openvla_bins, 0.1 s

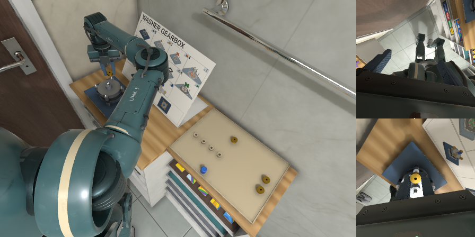R -291 -198 810, -8 57 82, 97 -15 20, 25. L -608 -132 310, -8 57 82, 100 3 7, 110. Base. Camera 679, 8 -57 -82

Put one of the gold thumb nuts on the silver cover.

128 128 129 128 127 128 31 128 128 128 128 128 128 255 128 128 128
